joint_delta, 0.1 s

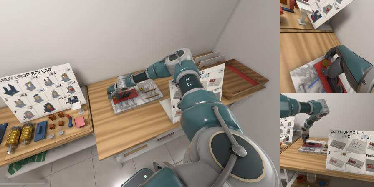R joints 81 41 -118 82 55 -24 46, 623 -161 55, 1 -2 -100, 92 40 0, 38, tips 15 20 124, 24 73 125, 7 73 125, -10 40 66, -22 39 60. Torso joints 835. Base. Head -34 51. Camera 118 -47 700, 52 -35 -78, -56 -83 0

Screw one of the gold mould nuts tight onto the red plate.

R500492500492505500498499t500500500i500500500m500500500r500500499l500500500 B500500500
